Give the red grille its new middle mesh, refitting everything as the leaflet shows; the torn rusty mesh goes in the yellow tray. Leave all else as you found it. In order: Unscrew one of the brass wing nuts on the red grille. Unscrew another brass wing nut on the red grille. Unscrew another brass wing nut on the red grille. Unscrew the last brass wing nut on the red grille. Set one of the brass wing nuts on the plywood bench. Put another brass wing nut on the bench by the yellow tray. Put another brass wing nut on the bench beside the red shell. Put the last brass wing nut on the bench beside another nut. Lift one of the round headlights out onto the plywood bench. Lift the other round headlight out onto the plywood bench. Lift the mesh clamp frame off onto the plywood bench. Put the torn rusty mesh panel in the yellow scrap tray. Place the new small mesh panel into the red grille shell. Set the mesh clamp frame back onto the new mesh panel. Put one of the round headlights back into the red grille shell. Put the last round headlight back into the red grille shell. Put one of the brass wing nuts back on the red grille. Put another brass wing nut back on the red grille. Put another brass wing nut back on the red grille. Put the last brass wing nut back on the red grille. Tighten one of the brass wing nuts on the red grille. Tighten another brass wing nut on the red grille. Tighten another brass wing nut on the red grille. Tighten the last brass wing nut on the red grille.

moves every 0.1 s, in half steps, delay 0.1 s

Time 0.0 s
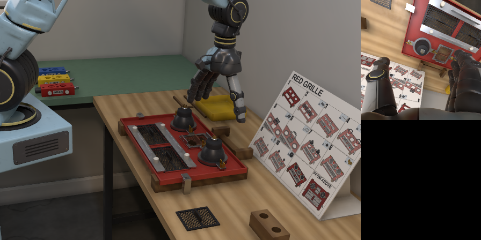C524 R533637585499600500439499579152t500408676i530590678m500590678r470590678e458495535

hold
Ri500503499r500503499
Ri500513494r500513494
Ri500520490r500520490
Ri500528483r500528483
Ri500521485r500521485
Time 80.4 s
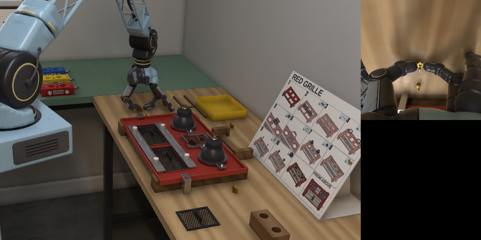C524 R472691693500600500594500535015t500479659i530611667m500517661r470612667e443533623

Rt500500499r500510492
Ri500506496
Rr500503497
hold
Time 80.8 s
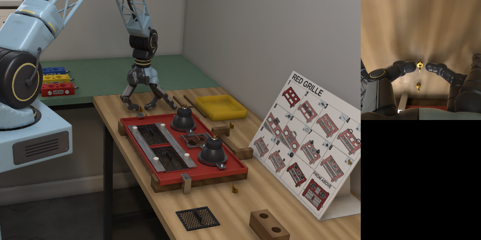C524 R472691693500600500594500535020t500477658i530623658m500521661r470623658e443533623

R500494500m500500499
R500474500
R500452498i500501500
R500442498
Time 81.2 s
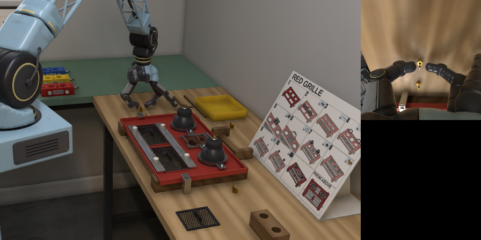C524 R472687693500600500594500535020t500477658i530624657m500521660r470624657e442531622

R500446500
R500468500
hold
R500500500
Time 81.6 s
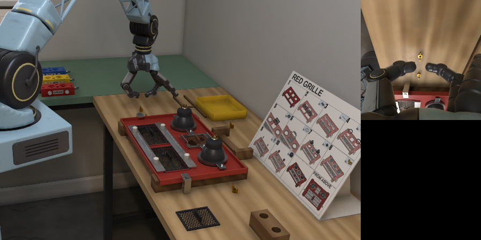C524 R472678693500600500594500535020t500477658i530624658m500521660r470624657e440525618

hold
Rt500500501m500500501
Rt500492509i500496503m500508508
Rt500473519i500486511m500529519
Rt500448520i500480514m500547519
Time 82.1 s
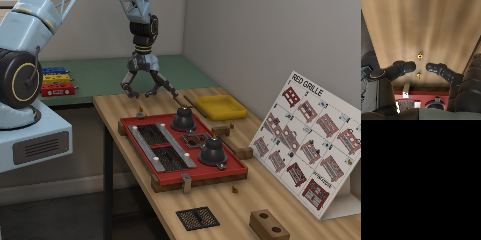C524 R472678693500600500594500535024t500476660i530622659m500523662r470624657e440525618

Rt500445511i500477513m500554510
Rt500455500i500487507
Rm500522497
Rt500488496m500511497
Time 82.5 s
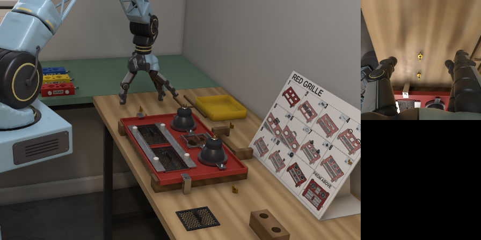C524 R472678693500600500594500535137t500419679i530592679m500580681r470624657e440525618

Rt500495498i500505496m500506498
R503498496t500499499i500500497m500500499
R514490480t500504500i500496498m500495500
R528480461t500508500i500492498m500492500
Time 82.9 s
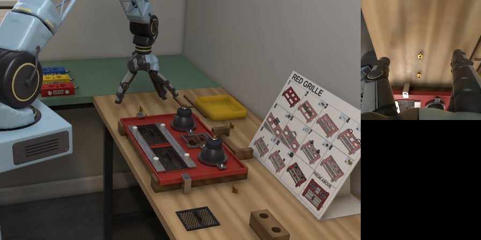C524 R472678693500600500594500535152t500408676i530589681m500589678r470624657e440525618

R542468441t500510500i500492498m500491500
R551460431t500510499i500492498m500490499e525462444
R556458423t500509499i500492499m500490499
R558458422t500507500i500491500m500490500
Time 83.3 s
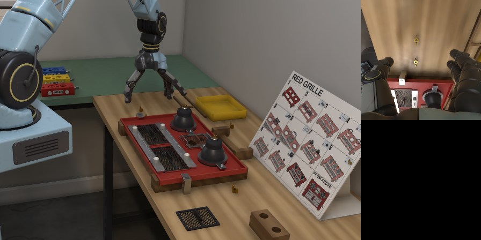C524 R481671682500600501594500535135t500419676i530578679m500578679r470624657e444518609

R556458423t500507500i500490500m500490500
R556458423t500507500i500489500m500489500
R556458422t500507500i500489500m500488500
R558460424t500507500i500489500m500489500
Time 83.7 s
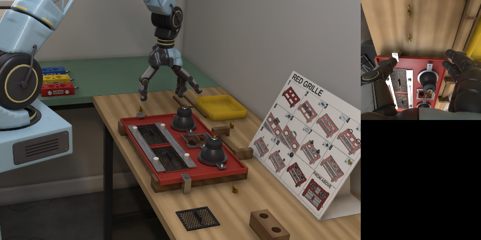C524 R494662665500600501594500535113t500428676i530566678m500565678r470624657e449510596

R558468422t500508500i500495500m500495500
R556476423t500509500i500495500m500496500
R548488434t500509500i500496500
R534498452t500499500i500498500
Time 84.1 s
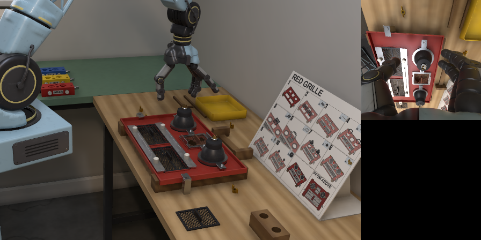C524 R507655649500600501594500535096t500436676i530557678m500556678r470624657e452505585

R519502475t500500499i500497500m500496500r500497503
R505500493498500500500t500501500i500499500m500499500r500501500
Rt500506500
Rt500503500i500499500m500499500r500501499
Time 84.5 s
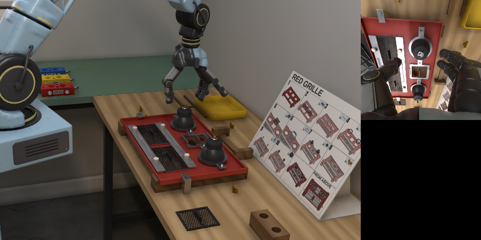C524 R512655642500600500594500535091t500438676i530553678m500552678r470623658e454505582

Rt500503500i500497500m500497500r500496503
Rt500502500i500498500m500499500r500500499
R500500500t500504500r500501499
Rt500502500i500498500m500499500r500502499
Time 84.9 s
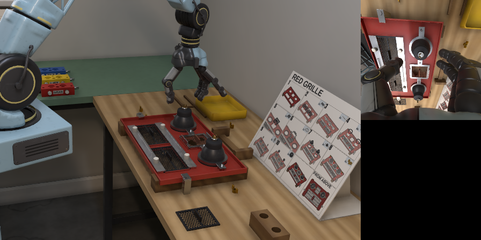C524 R512655642500600500594500535085t500442676i530552678m500551678r470623658e454505582

Rt500503500i500497500m500498500r500498503
Ri500500499m500501500r500500501
Rt500502500i500501500m500501500
hold
hold
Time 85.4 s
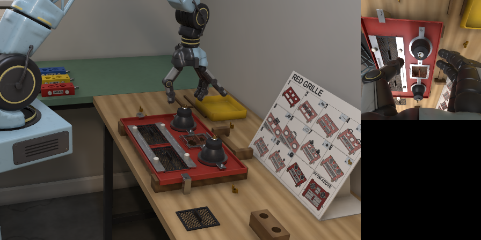C524 R512655642500600500594500535082t500445676i530551678m500551678r470624658e454505582

R500522500r500501499
R500544498
R502562500
R500564500r500502498
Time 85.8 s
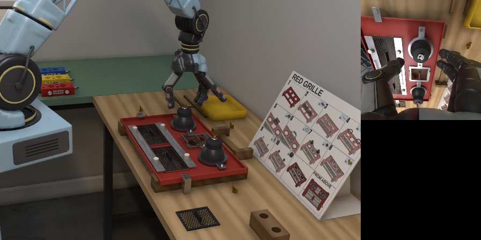C524 R512661642500600500594500535082t500446676i530552678m500551678r470623659e456507584

R500556500
R500542500
R500530500
R500522500
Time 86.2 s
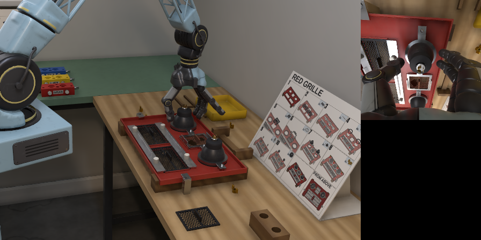C524 R512672642500600500594500535082t500446676i530552678m500551678r470623659e461513589

R500514500
hold
hold
Rt500502500i500498500m500498500r500502498
Rt500505500i500495500m500495500
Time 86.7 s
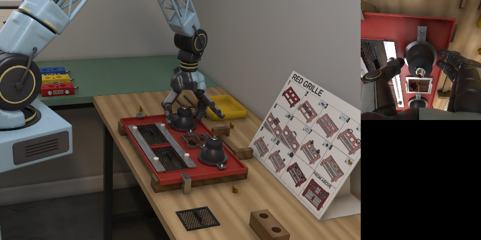C524 R512675642500600500594500535082t500446676i530551678m500551678r470623659e462515590

hold
Rt500505500i500495500m500495500
Rt500505500i500495500m500495500
Rt500505500i500495500m500495500
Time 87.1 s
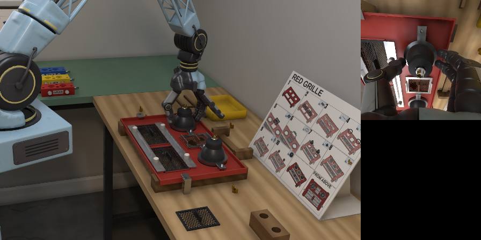C524 R512675642500600500594500535072t500451676i530546678m500546678r470622660e462515590

Rt500505500i500495500m500495500
Rt500505500i500495500m500495500
Rt500499500i500495500m500499500
Rt500499500i500495500
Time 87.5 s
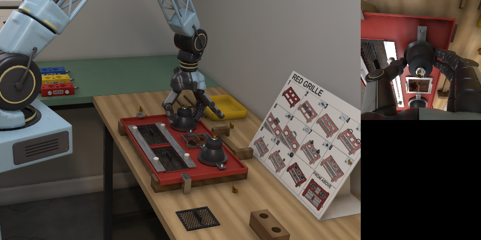C524 R512675642500600500594500535065t500454676i530540678m500542678r470622660e462515590

Ri500495500
Ri500495500
Ri500495500
Rt500506499i500496499m500495499r500502498
Rt500517497i500489497m500487498r500499501
Rt500527494i500482495m500480496r500496504
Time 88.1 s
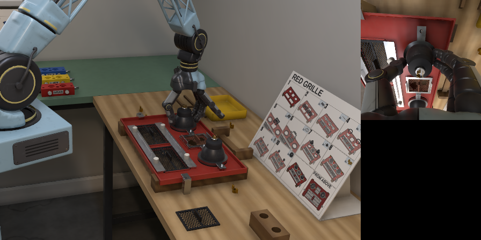C524 R512675642500600500594500535064t500453676i530535678m500541678r470621660e462515590

Rt500528493i500480494m500479495r500493506
Rt500529493i500478494m500477495r500492506
Rr500492506
Rr500493505
Rr500494504
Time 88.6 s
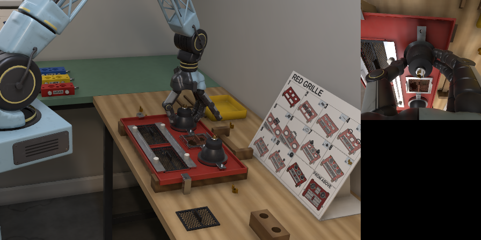C524 R512675642500600500594500535061t500456676i530534678m500540678r470612667e462515590

R500498500
R500490500
R500480498r500497502
R500468498
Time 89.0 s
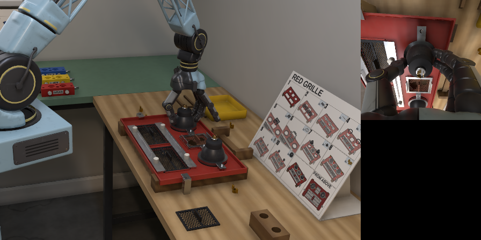C524 R512674642500600500594500535061t500456676i530534678m500540678r470607671e462514590

R499460504
R496454522
R491456545r500501499
R487472575
